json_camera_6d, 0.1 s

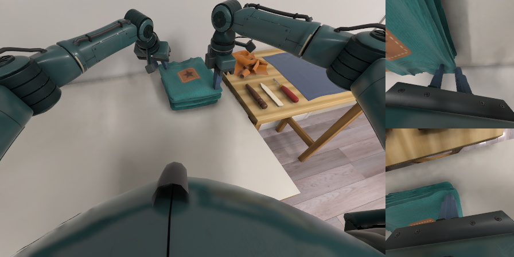R 84 -153 566, -1 63 78, 29 75 -60, 0. L -128 -253 639, 9 12 99, -99 -12 10, 28. Base. Head -6 52. Camera 1211, 0 -62 -78
{"right": {"position": [0.084, -0.153, 0.566], "rotation": [0.956, -0.223, 0.189, 0.292, 0.748, -0.597], "gripper": 0.000}, "left": {"position": [-0.128, -0.253, 0.639], "rotation": [-0.134, 0.985, -0.110, -0.987, -0.123, 0.102], "gripper": 0.028}, "base": [0.000, 0.000, 0.000], "head": [-0.098, 0.901]}

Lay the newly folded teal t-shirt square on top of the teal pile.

{"right": {"position": [0.084, -0.153, 0.566], "rotation": [0.957, -0.223, 0.188, 0.291, 0.747, -0.598], "gripper": 0.000}, "left": {"position": [-0.127, -0.253, 0.639], "rotation": [-0.136, 0.985, -0.110, -0.987, -0.125, 0.100], "gripper": 0.021}, "base": [0.000, 0.000, 0.000], "head": [-0.097, 0.900]}
